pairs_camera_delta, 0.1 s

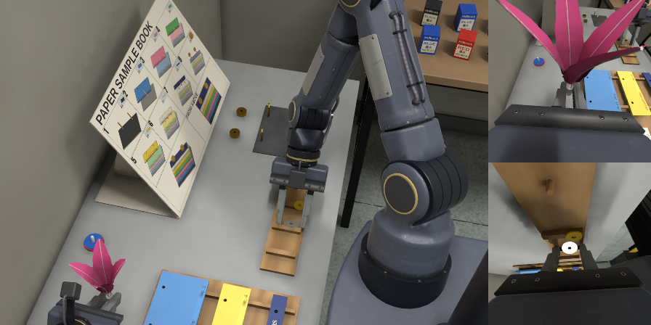R 99 117 1331, -14 96 23, 97 17 -14, 39. L -236 240 1132, 22 -25 94, 96 21 -17, 12. Base. Camera 1134, 0 -63 -78

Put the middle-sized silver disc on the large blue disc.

R: position x=+0 y=+1 z=+0 rotation rx=+0.0 ry=+0.0 rz=+0.0 grip=-3 | L: position x=+0 y=+0 z=+0 grip=-12 | base forward=+0 left=+0 turn_left=+0.0
